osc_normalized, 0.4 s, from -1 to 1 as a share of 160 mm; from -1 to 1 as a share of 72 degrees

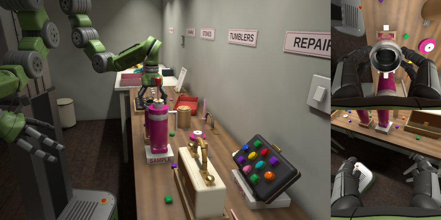R 260 -432 191, 57 50 -65, 64 -76 -2, 126, tips 18 -74 147, 18 74 147, -18 74 147, -18 -74 147. L 495 -22 177, 0 1 -100, 97 25 0, 62, tips 18 40 146, 18 -38 146, -18 -39 146, -18 41 147. Base. Camera 654 -986 513, -10 93 -35, 99 10 0

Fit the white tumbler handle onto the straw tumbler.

[0.000, 0.000, 0.000, 0.000, 0.000, 0.000, -1.00, 0.000, 0.000, 0.000, 0.000, 0.000, 0.000, 0.000, 0.000, 0.000, 0.000, 0.000, 0.000, 0.000, 0.000, 0.000, 0.000, 0.000, 0.000, -0.09, -0.001, 0.075, 0.005, -0.006, -0.138, 0.019, -0.006, -0.138, 0.019, -0.006, 0.160, 0.025, 0.000, 0.000, 0.000]
